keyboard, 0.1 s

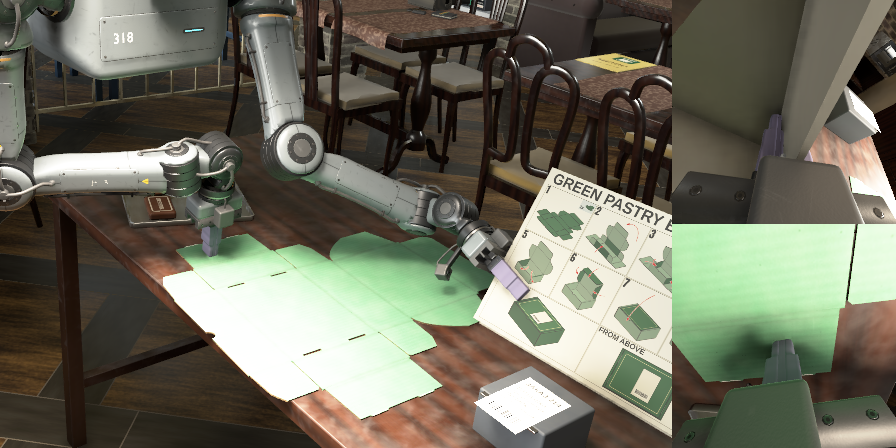R -177 748 1434, -7 99 16, -78 5 -63, 0. L 384 689 1249, 50 29 -82, -66 -48 -57, 7. Base. Camera 1545, 4 43 90, 100 -9 0

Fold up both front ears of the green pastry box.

L> x7
